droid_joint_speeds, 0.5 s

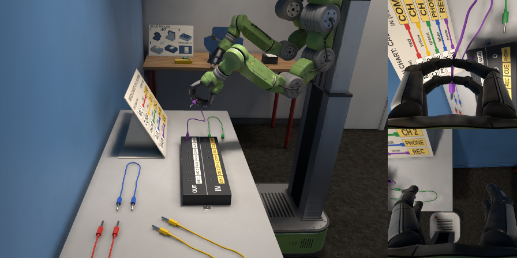R joints -6 -57 89 92 38 -115 133, 458 -160 258, 50 5 -87, 2 -100 -5, 126, tips 18 -74 147, 18 74 147, -18 74 147, -18 -74 147. L joints 21 -10 49 85 61 -114 4, 578 280 214, 57 -21 -79, -74 28 -61, 0, tips 18 7 131, 18 -7 131, -18 -8 130, -18 9 129. Torso joints 765. Base. Camera 660 1530 678, -6 -90 -43, -100 5 3

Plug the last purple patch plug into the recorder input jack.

[0.00, 0.00, 0.00, 0.00, 0.00, 0.00, 0.00, 0.00, 0.000, 0.000, 0.000, 0.000, 0.000, 0.000, 0.000, 0.000, 0.000, 0.000, 0.000, 0.000, 0.34, -0.18, -0.03, 0.05, 0.27, 0.48, 0.39, 1.00, 0.000, 0.000, 0.000, 0.000, 0.000, 0.000, 0.000, 0.000, 0.000, 0.000, 0.000, 0.000, 0.000, 0.000, 0.000, 0.000]
